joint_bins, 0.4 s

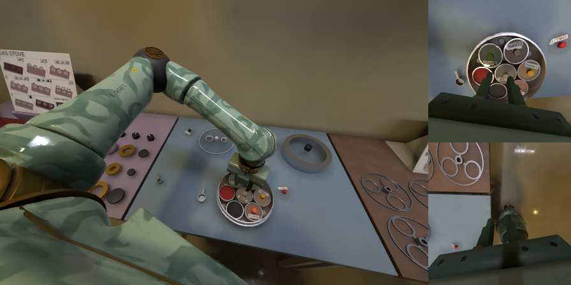R joints 116 88 -113 125 -124 107 -122, 344 -402 182, -1 0 -100, -82 -57 1, 25. L joints 103 22 -116 115 109 -80 115, 375 71 97, 0 1 -100, 0 -100 -1, 32. Torso joints 359. Base. Camera 127 40 555, 59 34 -73, 50 -87 0

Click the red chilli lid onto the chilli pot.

128 128 128 128 128 128 128 57 115 78 141 46 154 118 98 73 128 128 128 128
